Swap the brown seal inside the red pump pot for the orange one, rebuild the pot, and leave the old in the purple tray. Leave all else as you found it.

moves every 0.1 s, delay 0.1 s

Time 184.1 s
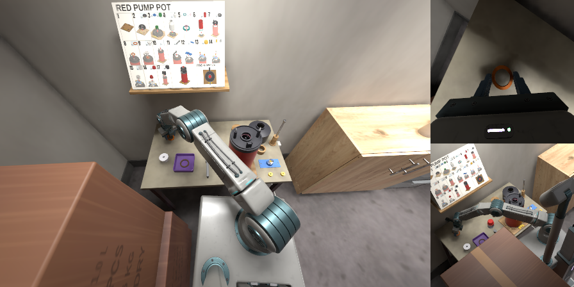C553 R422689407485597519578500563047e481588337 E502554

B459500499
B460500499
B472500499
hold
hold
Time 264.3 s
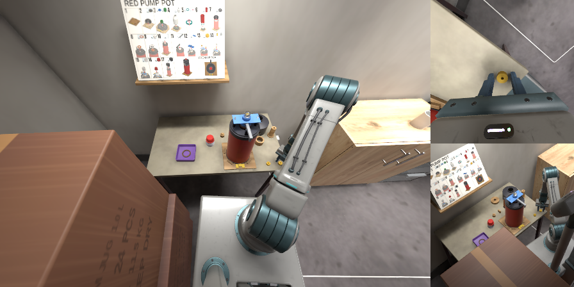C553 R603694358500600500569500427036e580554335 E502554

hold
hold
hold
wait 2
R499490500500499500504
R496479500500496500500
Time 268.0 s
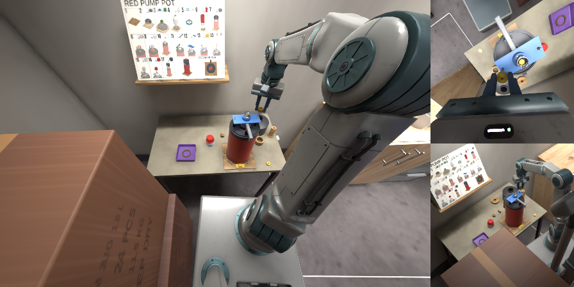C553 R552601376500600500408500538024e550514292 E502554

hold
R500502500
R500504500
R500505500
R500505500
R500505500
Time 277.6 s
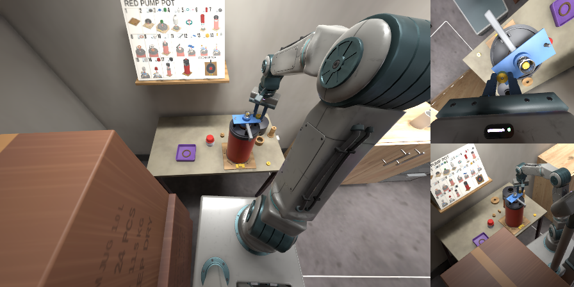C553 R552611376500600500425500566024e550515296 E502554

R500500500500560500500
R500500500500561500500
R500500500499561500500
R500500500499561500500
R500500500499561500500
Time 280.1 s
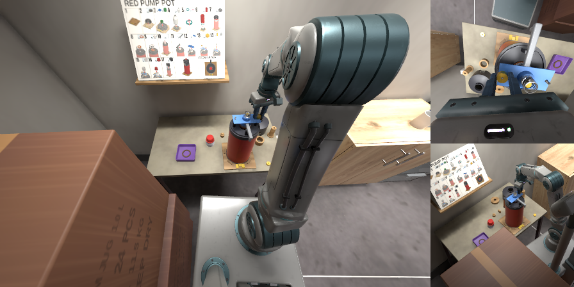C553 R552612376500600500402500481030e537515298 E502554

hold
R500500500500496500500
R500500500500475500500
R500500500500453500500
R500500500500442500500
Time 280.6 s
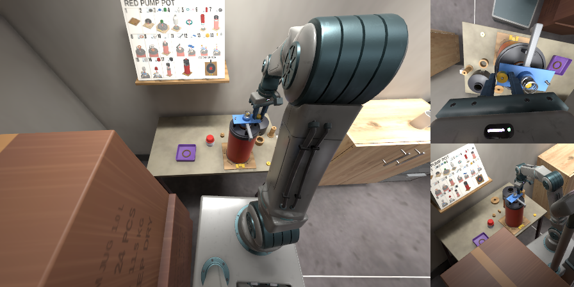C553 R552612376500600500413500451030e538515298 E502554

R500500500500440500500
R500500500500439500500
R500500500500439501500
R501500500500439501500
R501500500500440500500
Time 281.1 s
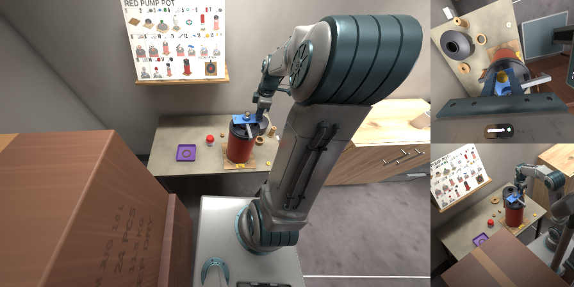C553 R552612376500600500504500400030e541515298 E502554

R500500500500440500500
R499500500500439500500
R500500500500439501500
R500500500500440501500
R500500500500440500500
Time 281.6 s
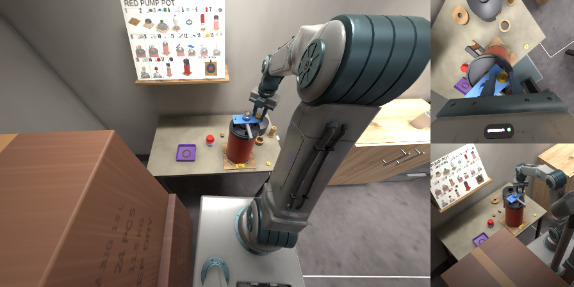C553 R552612376500600500591500458030e543515297 E502554

R500500500501439500500
R500500500501439500500
R500499499500440500500
R500500500500440500500
R500500500500439500500
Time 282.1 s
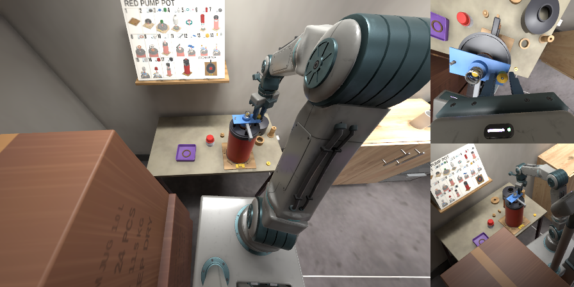C553 R552612376500600500579500562030e546515297 E502554

R501500500500439500500
R500500500500440500500
R500500500500440501500
R500500500500439501500
R500500500501439500500
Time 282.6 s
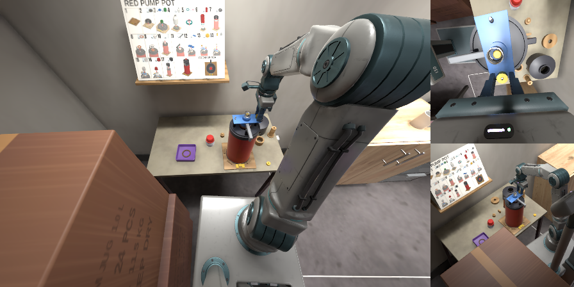C553 R552612376500600500480500598030e549515297 E502554

R500500500501440500500
R500499500501440500500
R501499500500443500487
R500500500500464500500
R500500500500486500500
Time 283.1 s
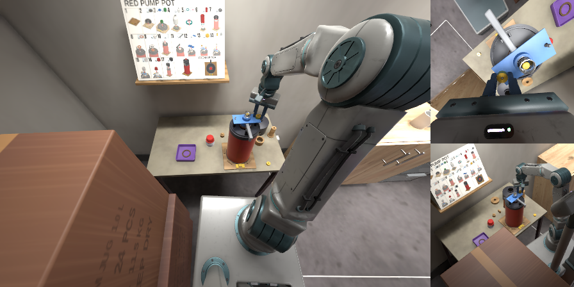C553 R552612376500600500408500540023e552515296 E502554

hold
hold
hold
R500500500500525500500
R500500500500550500500
R500501500500560500500
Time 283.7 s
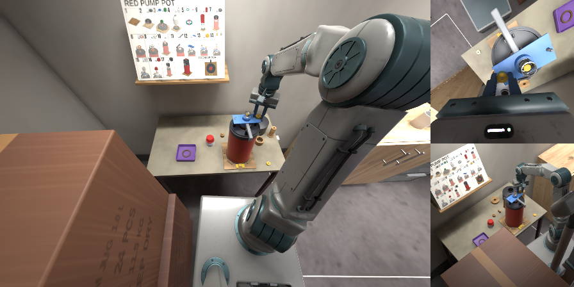C553 R552612376500600500419500558023e551515296 E502554

R500501500499560500500
R499501500499560500500
R499501500500561500500
R500501500500561500500
R500501500499560500500
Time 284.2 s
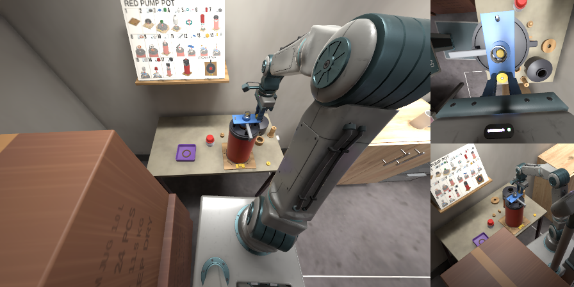C553 R552612376500600501515499599023e547515297 E502554

R500501500499560500500
R500501500499561500500
R500501500499561500500
R500501500499561500500
R500501500499560500500
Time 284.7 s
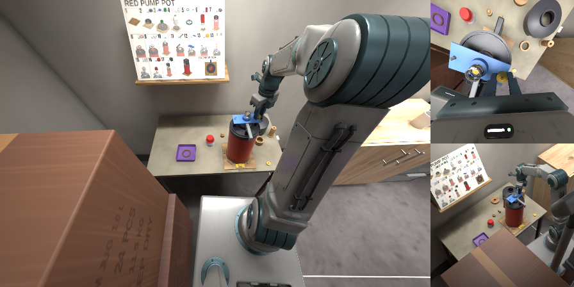C553 R552612376500600500595500532023e544515297 E502554

R500501500499560500500
R500501500500561500500
R500501500500561500500
R500501500500561500500
R500501500499560500500
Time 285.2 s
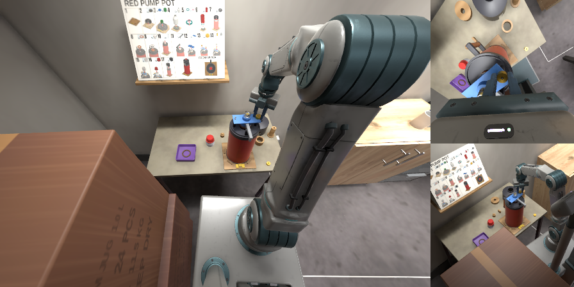C553 R552612376500600500571500430023e542515297 E502554

R500501500499560500500
R500501500499561500500
R500501500500561499500
R500501500500561499500
R500501500499560500500e498500501
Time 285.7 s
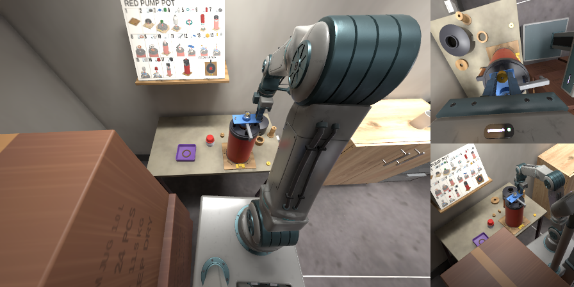C553 R552612376500600500470500405023e539515298 E502554

R500501500499560500500
R500501500500561500500
R500501500500557500510
R500501500500536500507
R500500500500514500500
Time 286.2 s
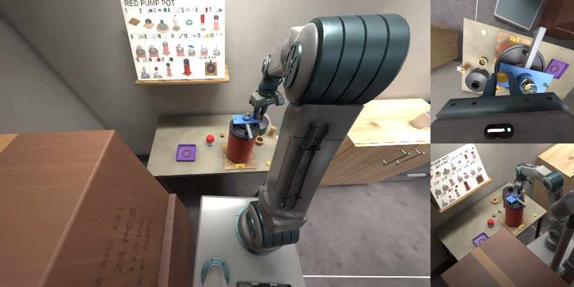C553 R552612376499600500402500478033e537515298 E502554

hold
R500500500500496500500
R500500500500475500500
R500500500500453500500
R500499500500442500500
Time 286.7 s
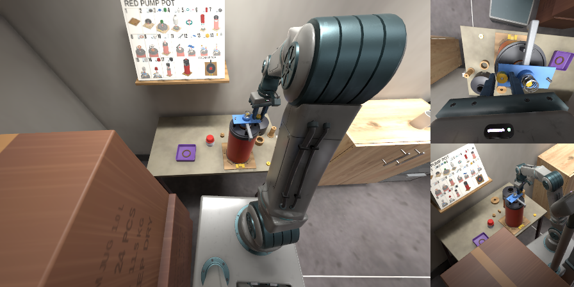C553 R552612376500600500408500461030e538515298 E502554

R500500500500439500500
R500500500500439500500
R501500500500440501500
R501500500500440501500
R500500500501439500500
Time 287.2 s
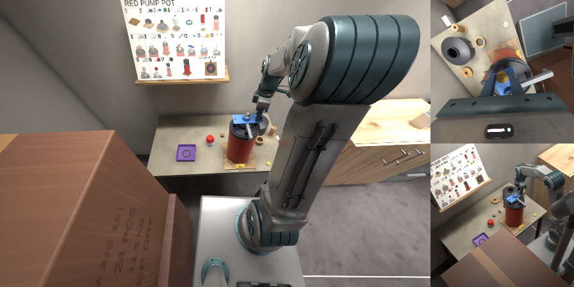C553 R552612376500600500492500400030e541515298 E502554

R500500500501439500500
R500500500500440500500
R500500500500440500500
R500500500500439500500
R500500499500439500500
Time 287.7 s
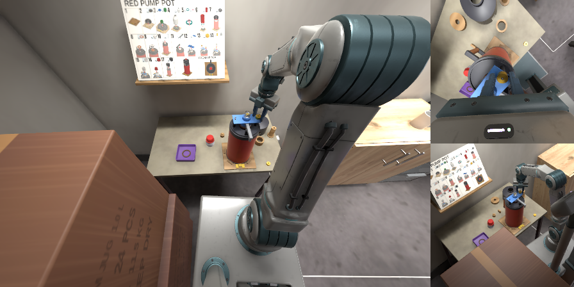C553 R552612376500600500585500448030e543515297 E502554

R500500500500440500500
R500500500500440501500
R500500500500439501500
R500500500500439500500
R500500500501439500500
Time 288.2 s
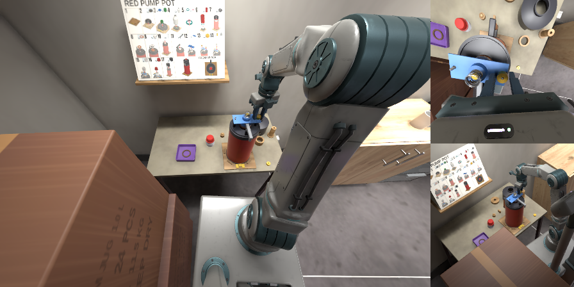C553 R552612376499600500585500553030e546515297 E502554

R500500500501440500500
R500500500500440500500
R500500500500440500500
R500500500501439500500
R500499500501439500500
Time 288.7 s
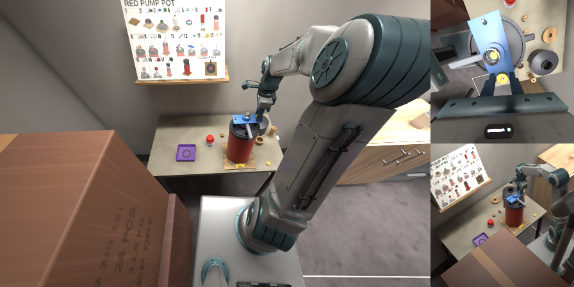C553 R552612376500600500492500600030e549515297 E502554

R500499500500439500500
R500500500500440500500
R500500500500444501487
R500500500500464501500
R500500500500486500500
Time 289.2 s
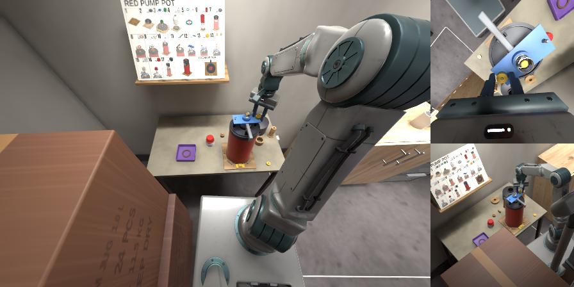C553 R552612376500600500410500543023e552516297 E502554

hold
hold
hold
R500500500500525500500
R500500500500549500500
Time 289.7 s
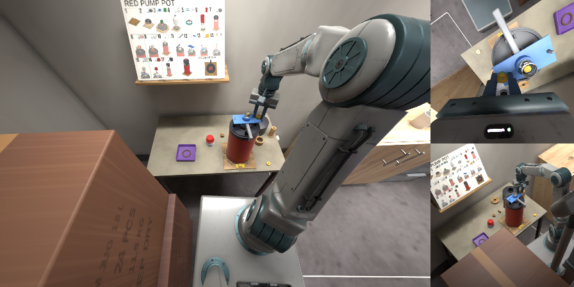C553 R552612376500600500413500549023e551516297 E502554

R500500500500560500500
R500500500500560500500
R500500500500560500500
R500500500499560500500
R500500500499561500500
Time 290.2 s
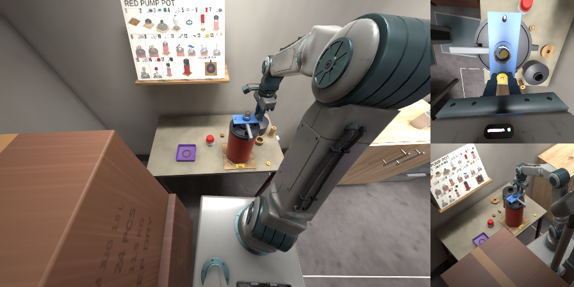C553 R552612376500600501503499600022e548515297 E502554

R500500500499561500500
R500501500499561500500
R500501500499560500500
R500501500499560500500
R500501500499561500500
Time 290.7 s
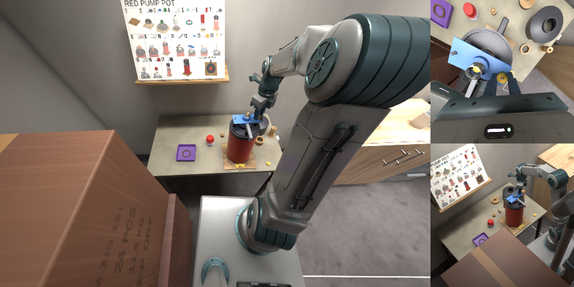C553 R552612376500600501591500542022e545515297 E502554

R500501500499561500500
R500501500499561500500
R500501500499560500500
R500501500499560500500
R500501500500561500500
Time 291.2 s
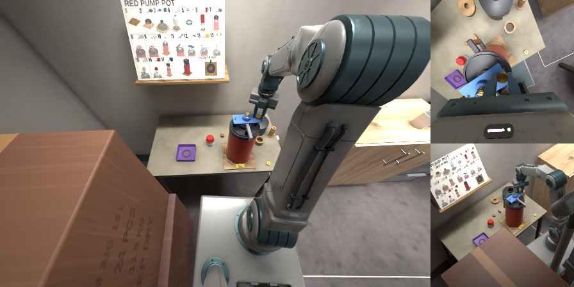C553 R552612376500600500579500438022e542515298 E502554

R500501500500561500500
R500501500500560500500
R500501500500560500500
R500501500500561500500
R500501500500561500500
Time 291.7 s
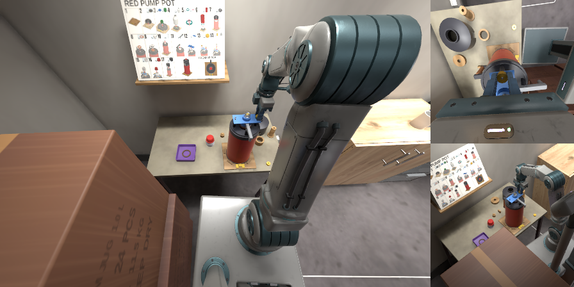C553 R552612376500600500480500402022e540515298 E502554

R500501500500561500500
R500501500500560500500e498501501
R500501500499560500500
R500501500499557500510
R500501500500536500507
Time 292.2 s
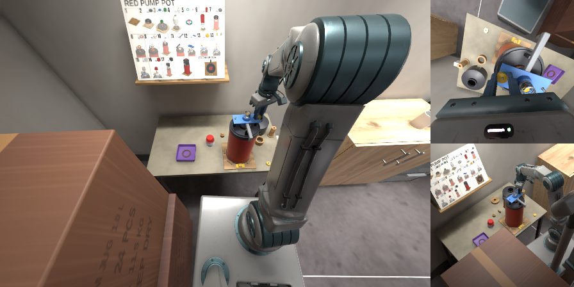C553 R552612376500600500404500471030e537515298 E502554

R500501500500514500500
hold
R500499500500496500500
R500499500500475500500
R500500500500453500500
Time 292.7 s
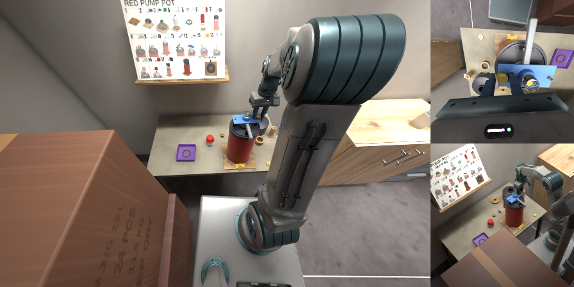C553 R552612376500600500405500470029e537515298 E502554

R500500500500442500500
R500500500500440500500
R500500500500439500500
R500500500500439501500
R500500500500439501500
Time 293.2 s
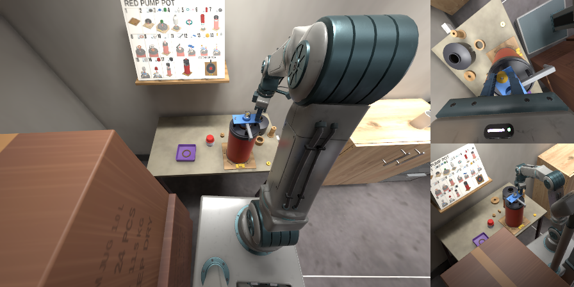C553 R552612376500600500482500402029e540515298 E502554

R501500500500440500500
R500500500501440500500
R500500500500440501500
R500500500500439500500
R500500500500439500500
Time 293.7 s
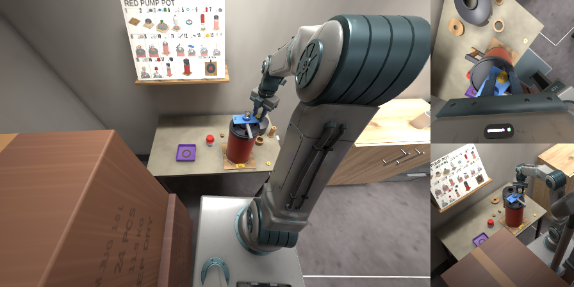C553 R552612376500600500579500439029e543515297 E502554

R500500500500439500500
R500500500500440501500
R500500500500440501500
R500500500501439500500
R500500500501439500500
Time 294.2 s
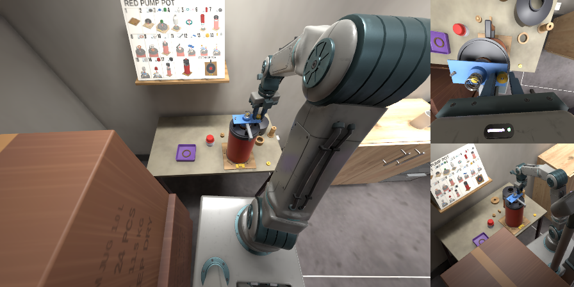C553 R552612376500600500590500543029e546515297 E502554

R500500500500440500500
R500500500500440500500
R500499500501439500500
R500499499501439500500
R500500500500440500500
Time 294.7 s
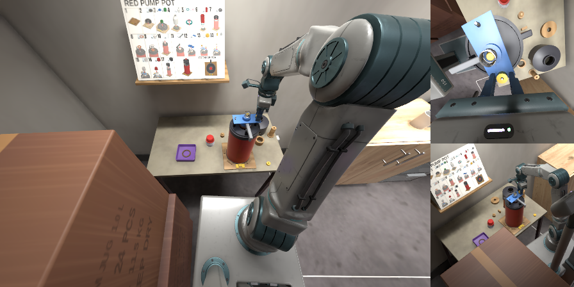C553 R552612376500600500502500600029e548515297 E502554

R500500500500440500500
R500500500500439501500
R500500500501439501500
R500500500501444500488
R500500500500464500500
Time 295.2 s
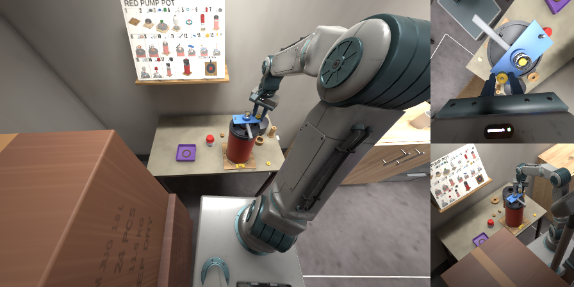C553 R552612376500600500413500549023e552516296 E502554

R500500500500486500500
hold
hold
hold
R500500500500523500500
R500500500500547500500
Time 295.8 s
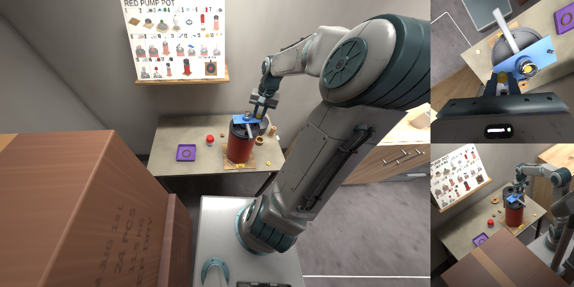C553 R552612376500600500409500541022e552516297 E502554

R500500500500557500500
R500500500499557500500
R500500500499557500500
R500500500499557500500
R500500500499557500500
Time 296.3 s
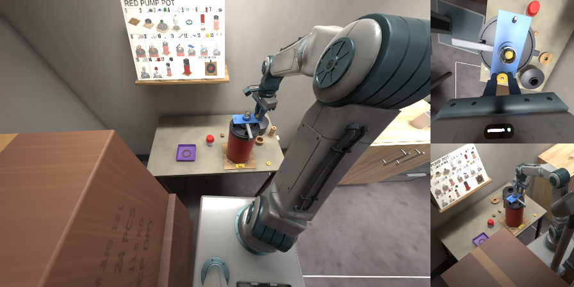C553 R552612376500600501487499599022e548515297 E502554

R500500500499558500500
R500500500499558500500
R500500500499557500500
R500500500499557500500
R500501500499557500500
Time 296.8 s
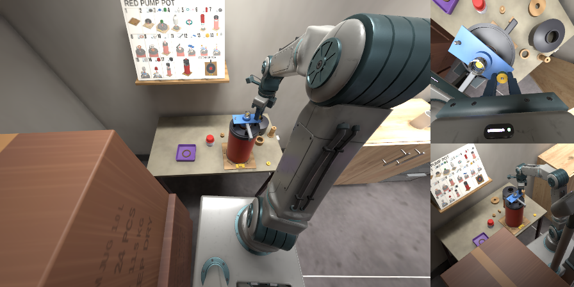C553 R552612376500600501579500561022e545515297 E502554

R500501500499557500500
R500501500499558500500
R500501500499558500500
R500501500500557500500
R500501500500557500500
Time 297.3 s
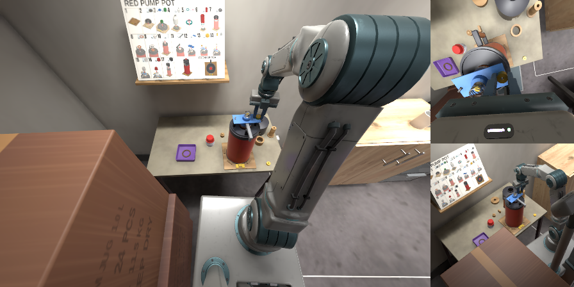C553 R552612376500600500593500462022e543515297 E502554

R500501500500557500500
R500501500499557500500
R500501500499558500500
R500501500499558500500
R500500500500493500500
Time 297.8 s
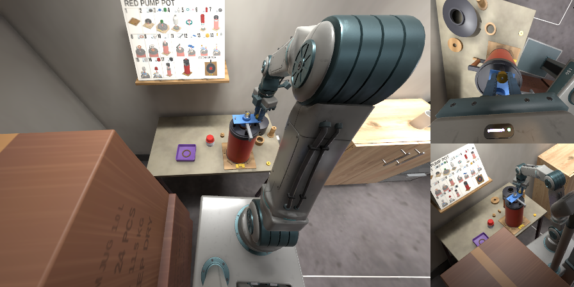C553 R552612376500600500515500401023e540515298 E502554

hold
hold
hold
hold
R501500500500499500510
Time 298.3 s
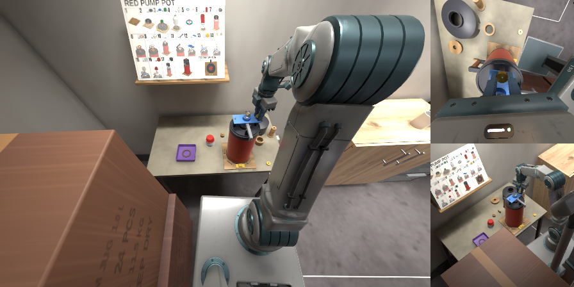C553 R552612376500600500531500405022e541515298 E502554

R501500500500499500507
hold
R499499500500500500500
hold
R500500500
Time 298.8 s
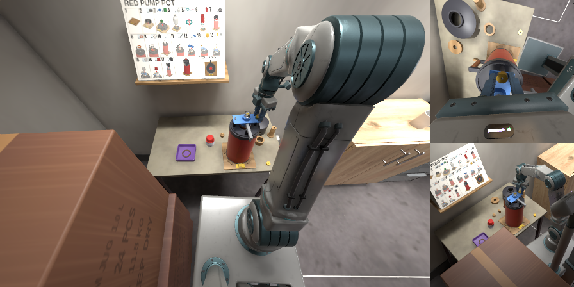C553 R552612376500600500531500405029e541515298 E502554

hold
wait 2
R500488500
R501478500
R506475499500499500500
R514482499500498500500
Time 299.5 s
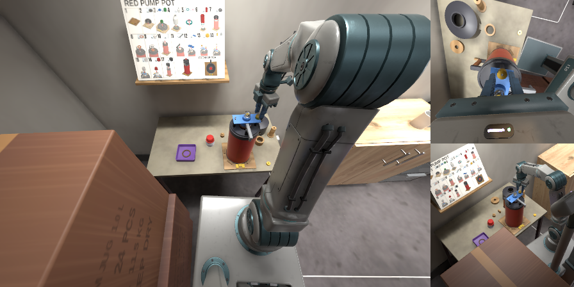C553 R553605376500600500532500405029e541514295 E502554

R527496496500496500500
R538511492500493500503
R539528489500491500500
R533540488500489500500
R525547487500488500500
